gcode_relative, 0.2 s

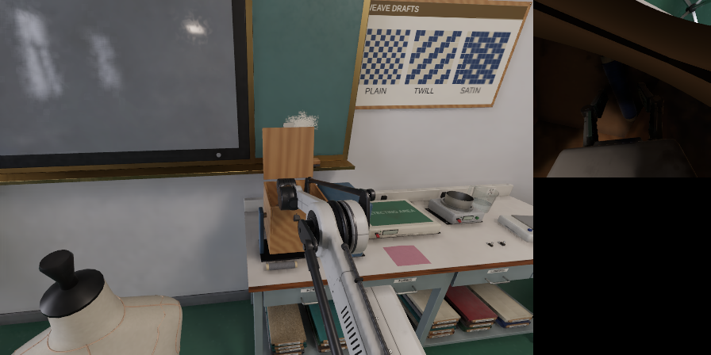R 938 10 122, -1 2 -100, -50 87 2, 58. Base. Camera 72 189 800, 91 -10 -40, -11 -99 0

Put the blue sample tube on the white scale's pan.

G91 G1 X0.0 Y0.0 Z-0.1 A0.0 B0.0 C0.0 S19.2
